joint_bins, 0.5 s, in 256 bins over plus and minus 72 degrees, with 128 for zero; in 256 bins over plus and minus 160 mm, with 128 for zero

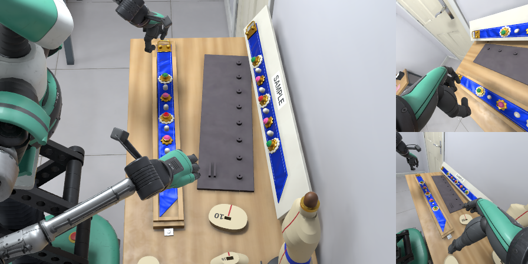R joints 74 97 -53 123 128 -61 -6, 391 -242 276, -21 37 -91, 80 60 6, 96, tips 15 -12 123, 21 106 124, 4 106 125, -13 107 122, -28 104 102. L joints 97 91 -89 142 53 -101 107, 381 356 169, 1 0 -100, -52 -86 -1, 25, tips 17 -19 107, 16 -74 108, 6 -43 74, -10 -40 66, -21 -39 60. Torso joints 205. Base. Camera 394 -1116 1305, 6 70 -71, 100 -6 2

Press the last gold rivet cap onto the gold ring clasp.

128 128 128 128 128 128 128 255 128 128 128 128 128 128 128 128 128 128 128 128 128 128 128 112 136 117 120 106 169 104 66 128 128 128 128 128 128 128 128 128 128 128 128 128 128 128 128 128 128 128
